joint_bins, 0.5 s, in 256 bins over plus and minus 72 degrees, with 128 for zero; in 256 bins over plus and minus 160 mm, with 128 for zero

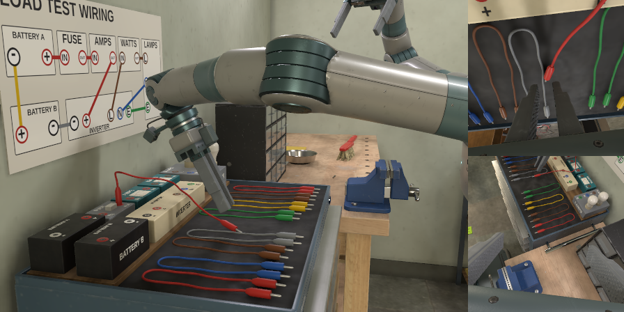R joints 117 66 -47 108 -49 105 -171, 391 -315 428, 33 55 -76, 86 -51 0, 128. L joints 105 28 -110 69 -56 104 41, 624 229 62, -45 -1 -89, 4 -100 -1, 21. Torso joints 678. Base. Camera 362 1097 344, 26 -94 -20, -96 -27 -1

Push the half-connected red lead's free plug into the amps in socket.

128 128 128 128 128 128 128 255 130 131 130 145 115 119 116 43 128 128 128 128
